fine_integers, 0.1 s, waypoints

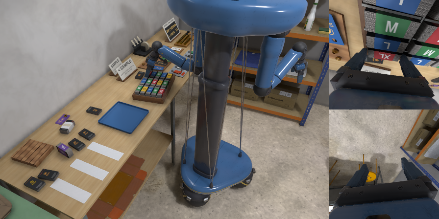R 396 -331 142, 30 -11 -95, 78 60 18, 94. L -5 575 70, -11 31 -94, -94 -34 0, 94. Base. Camera -1223 -501 1040, 61 47 -63, 59 -81 -3
39575,-33103,14182,12698,25138,572,9400,-480,57508,7018,-23946,16808,4057,9400,0,0,0

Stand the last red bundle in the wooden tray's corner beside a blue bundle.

39603,-33151,14210,12697,25137,571,9400,-475,57510,8796,-23942,16809,4046,9231,5,-17,-1
